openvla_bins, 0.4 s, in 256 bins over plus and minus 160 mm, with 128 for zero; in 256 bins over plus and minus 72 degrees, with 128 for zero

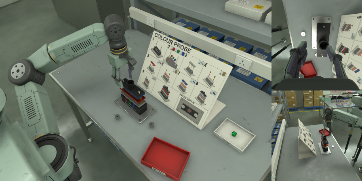R -46 -50 914, 11 69 71, 74 -53 40, 56. Base. Camera 820, -11 -69 -72

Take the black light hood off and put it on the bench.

142 148 160 128 128 128 119 128 128 128
